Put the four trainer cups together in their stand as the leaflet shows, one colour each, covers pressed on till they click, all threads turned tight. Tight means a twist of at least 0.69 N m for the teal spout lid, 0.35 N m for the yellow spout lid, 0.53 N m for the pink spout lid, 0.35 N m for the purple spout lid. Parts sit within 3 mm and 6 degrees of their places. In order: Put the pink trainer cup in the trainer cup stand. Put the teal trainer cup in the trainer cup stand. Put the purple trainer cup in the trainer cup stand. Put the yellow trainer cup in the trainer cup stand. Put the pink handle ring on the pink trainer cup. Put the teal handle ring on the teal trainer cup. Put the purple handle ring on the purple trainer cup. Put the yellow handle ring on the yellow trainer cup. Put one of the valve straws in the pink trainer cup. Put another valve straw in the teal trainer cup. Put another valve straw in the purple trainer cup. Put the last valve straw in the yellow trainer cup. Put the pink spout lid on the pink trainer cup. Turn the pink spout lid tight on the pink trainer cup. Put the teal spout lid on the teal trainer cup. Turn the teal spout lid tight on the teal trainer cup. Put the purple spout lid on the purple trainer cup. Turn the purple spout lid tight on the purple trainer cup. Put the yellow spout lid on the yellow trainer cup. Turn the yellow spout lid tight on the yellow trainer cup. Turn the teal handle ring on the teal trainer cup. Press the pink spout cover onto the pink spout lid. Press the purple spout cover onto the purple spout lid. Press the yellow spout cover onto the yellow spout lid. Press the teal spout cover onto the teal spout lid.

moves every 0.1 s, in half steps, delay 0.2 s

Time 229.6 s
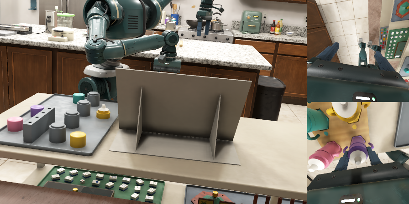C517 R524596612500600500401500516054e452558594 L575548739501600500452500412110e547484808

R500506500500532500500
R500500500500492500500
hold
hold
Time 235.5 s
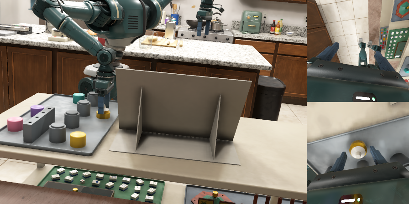C517 R463618585500600500486500401071e403521600 L575548739501600500452500412110e547484808

hold
hold
R500500500500500500460
R500500500500500500460
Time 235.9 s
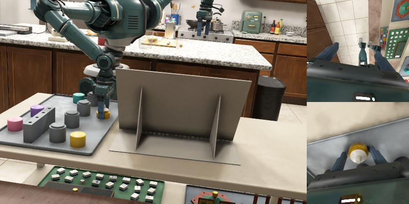C517 R463621585500600500486500401071e403522599 L575548739501600500452500412110e547484808

R500500500500500500460
R500500500500500500460
R500500500500500500490
R500500500500500500490
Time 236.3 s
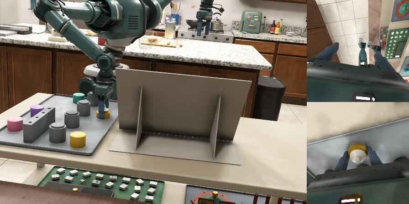C517 R463621585500600500486500401054e403522599 L575548739501600500452500412110e547484808

R500500500500500500490
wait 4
R500476500
R503448500500498500500
R517430500500492500500
R533428501500486500500
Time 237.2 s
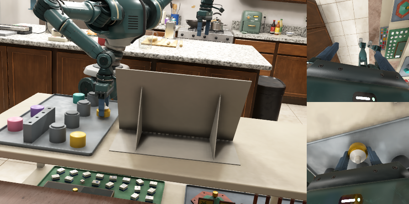C517 R463615585500600500487500401054e401520601 L575548739501600500452500412110e547484808

R538442500500476500500
R538462500500468500500
R535476500501466501500
R533482501500464500500
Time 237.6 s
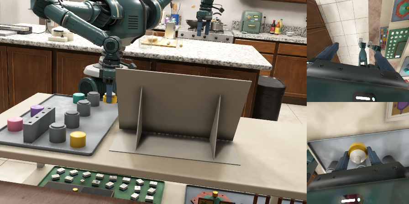C517 R471602585500600500504500400054e402520600 L575548739501600500452500412110e547484808

R530486501500464500500
R530486501500466500500
R531486499500466500500
R530486501500464500500
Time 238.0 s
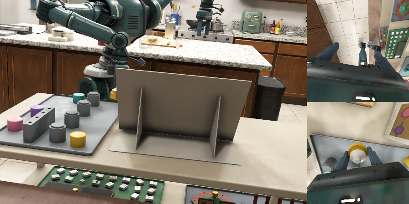C517 R478599585500600500531500405054e406524597 L575548739501600500452500412110e547484808

R530486501500464500500
R531486499500464500500
R531486499500464500500
R530486501500464500500
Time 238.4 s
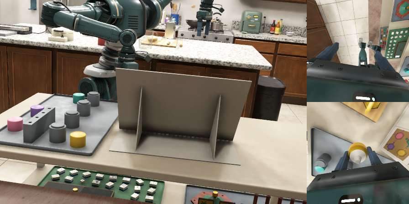C517 R485595585500600500556500417054e411528595 L575548739501600500452500412110e547484808

R530486501500466500500
R531486502500466500500
R531486499500464500500
R531486499500464500500
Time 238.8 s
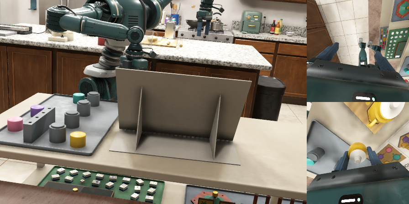C517 R492592585500600500577500436054e417531592 L575548739501600500452500412110e547484808

R531486502500464500500
R530484501500464500500e531502491
R530484501500466500500e530502492
R530486501500466500500
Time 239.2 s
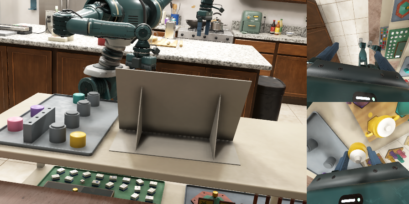C517 R498589585500600500592500460054e423534591 L575548739501600500452500412110e547484808

R530488501500464500500
R531486499500464500500
R533484501500464500500
R537482502500466500500
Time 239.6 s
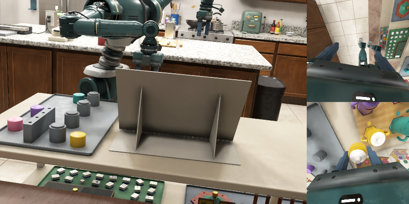C517 R505586585500600500599500486054e430535589 L575548739501600500452500412110e546484808

R551482501500468500500
R561486500500474500500
R551502501500484500500
R533520501
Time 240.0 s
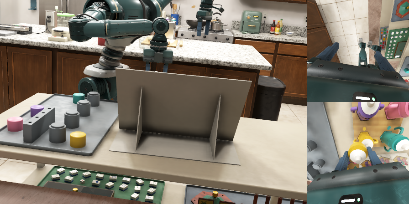C517 R516582586500600500599500511054e441538588 L575548739501600500452500412110e546484808

R516520501
R504512498
R500508500
R500506500
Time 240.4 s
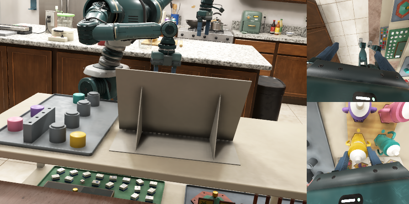C517 R520585586500600500599500513054e446539588 L575548739501600500452500412110e546484808

hold
R500502500
hold
hold
hold
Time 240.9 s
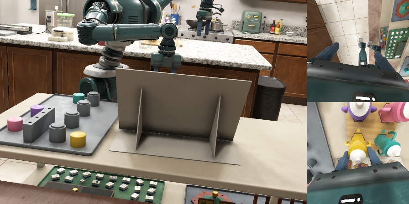C517 R520586586500600500599500513054e446540588 L575548739501600500452500412110e546484808

hold
R500502503
R500504503
R500506500
R500508500
R500510500
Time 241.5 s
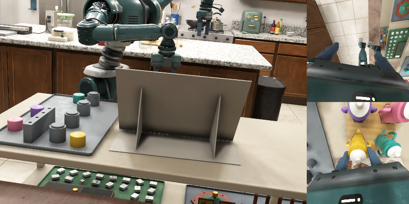C517 R520587586500600500599500513054e445540588 L575548739501600500452500412110e546484808

R500508500
R500508500
R500508500
R501508499
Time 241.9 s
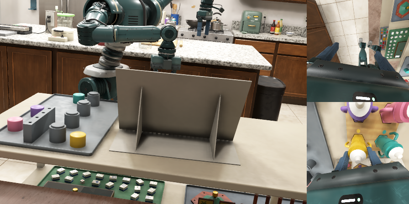C517 R520589586500600500599500513054e445541589 L575548739501600500452500412110e546484808

R501508499
R500508500
R499508501
R500508500
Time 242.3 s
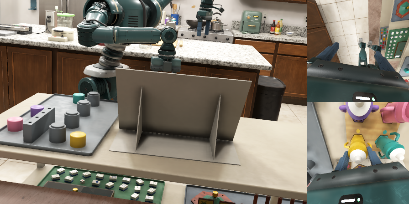C517 R521591586500600500599500513054e445541589 L575548739501600500452500412110e546484808

R500508500
R500510500
R500512500
R500500500500500500500
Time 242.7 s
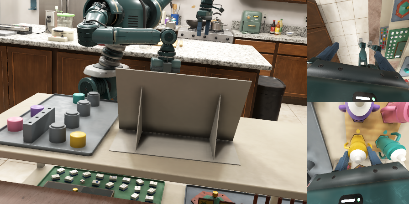C517 R521592586500600499599500513054e445541589 L575548740501600500452500412110e547484808

hold
hold
hold
hold
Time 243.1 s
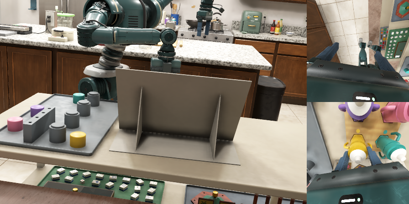C517 R520592586500600499599500513054e445541589 L575548739501600500452500412110e547484808

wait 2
R500504500
R500506500
R500506500
R500506500
R500506500
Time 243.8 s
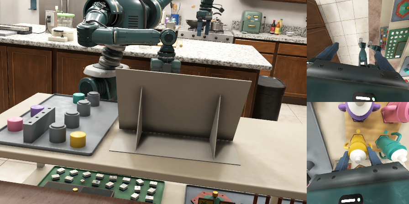C517 R521593586500600499599500513054e445542589 L575548739501600500452500412110e546484808

R500506500
hold
hold
R500502500501504501500
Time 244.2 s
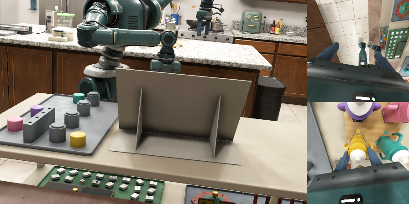C517 R521594586500600499599500513054e445542589 L575548739501600500452500412110e546484808

R500502500500524500500
R500504500500550500500
R500506500500572500500
R501506501500586500500
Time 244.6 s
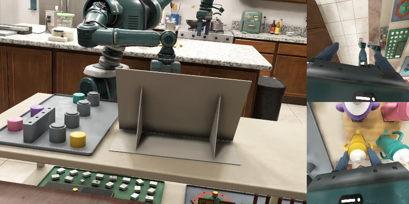C517 R520594586500600500600500500054e445542589 L575548739501600500452500412110e547484808

R501506501500592500500
R501506499500594500500
R501506499500594497500
R501504499499594499500
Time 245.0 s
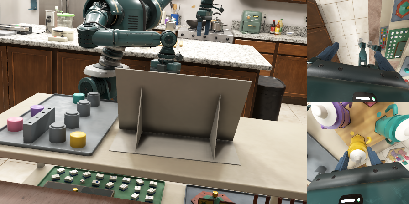C517 R521594586500600500579500439054e446543589 L575548739501600500452500412110e547484808

R503504500499594499500
R501506499499594499500
R501506499499594499500
R501506499499594499500
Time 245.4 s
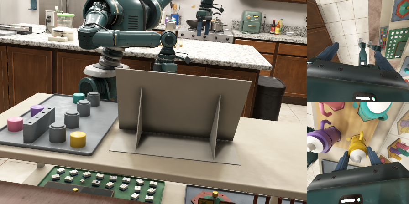C517 R521594586499600500520500402054e446545589 L575548739501600500452500412110e547484808

R501504499499594499500
R501506499499592499500
R501506499499592499500
R501504499499594499500
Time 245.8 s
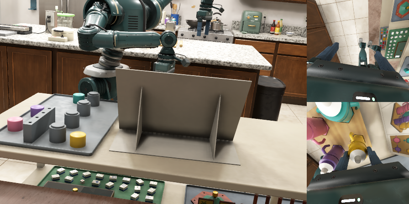C517 R521594586500600500451500413054e446546590 L575548739501600500452500412110e547484808

R501504499497594500500
R500506497497594500500
R500506497499594499500
R500504497499594499500
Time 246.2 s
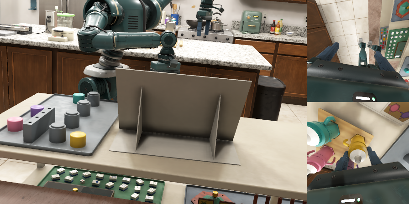C517 R521595586500600500406500466054e446547590 L575548739501600500452500412110e546484808

R500504497497594500500
R499504499497594500500
R499506499497594500500
R499506499497594500500
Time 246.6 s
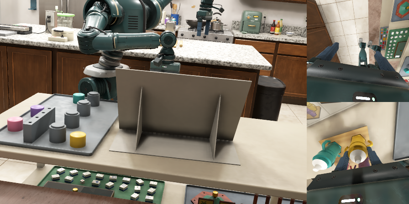C517 R520595586500600501407500536054e446549590 L575548739501600500452500412110e546484808

R499506499499592501500
R499506499499578501500
R499506499499562501500
R499506499499536501500
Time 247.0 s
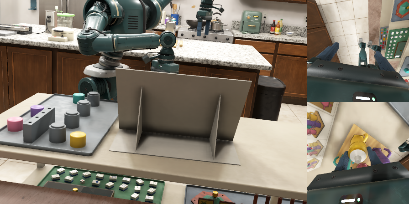C517 R520595586500600500451500587054e446550591 L575548739501600500452500412110e546484808

hold
R499504499499502501500
hold
R500500500500500500500
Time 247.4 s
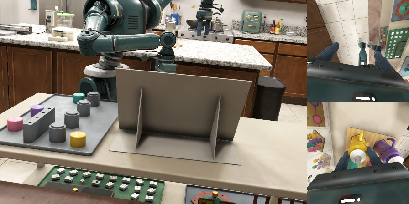C517 R520595586500600500471500596054e446550591 L575548739501600500452500412110e546484808

hold
hold
hold
R500500500500500500511
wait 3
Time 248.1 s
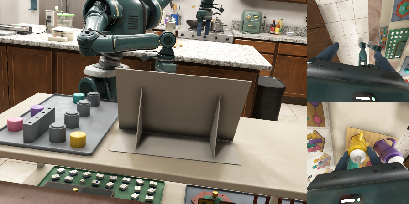C517 R520595586500600500471500596062e446550591 L575548739501600500452500412110e546484808

R500500500500498500500
R500502497499480501500
R500504497499456501500
R500504500500430500500
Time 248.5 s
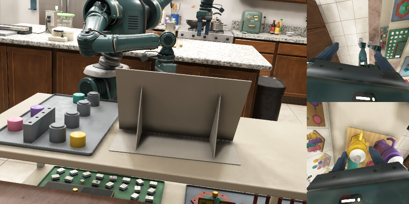C517 R520595586500600500468500595065e446550591 L575548739501600500452500412110e546484808

R500502500501408501500
R500500500501398501500
R500500500500396500500
R500500500500396500500
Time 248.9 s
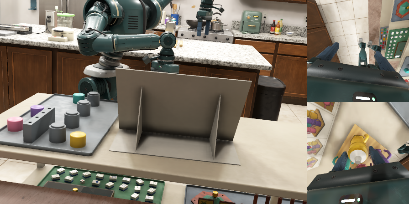C517 R520595585500600500421500561065e446549591 L575548739501600500452500412110e546484808

R501500499501396501500
R501500499501396501500
R501500501500396500500
R501500501500396500500
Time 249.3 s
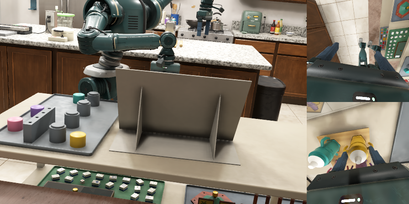C517 R521595585500600500401500486065e446548590 L575548739501600500452500412110e546484808

R500500500500396500500
R500500500500396500500
R500500500500396500500
R501500501501396501500
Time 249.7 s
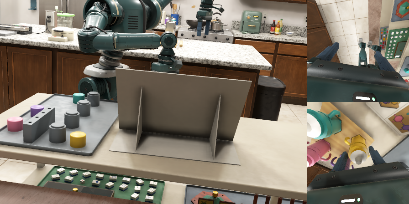C517 R521595585500600500441500419065e446547590 L575548739501600500452500412110e546484808

R500500503501396501500
R499500501501396501500
R500500500500396500500
R500500500500396500500
